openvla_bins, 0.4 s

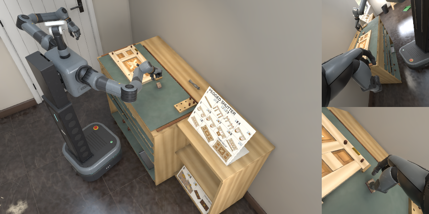R -41 -224 1991, 0 63 77, 69 -57 46, 11, tips 17 27 124, 25 65 125, 6 44 75, -13 40 67. L -721 -583 2192, 1 65 76, -83 -42 36, 20, tips 17 -21 107, 26 -72 109, 6 -44 75, -13 -40 67. Base. Camera 2294, 0 -65 -76

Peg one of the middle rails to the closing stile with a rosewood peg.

183 168 93 128 149 154 29 128 128 128 128 128 128 128 128 128 128 128 128 128 128 128 128 128 128 53 128 128 128 128 128 128 128 128 128 128 128 128 128 128 128
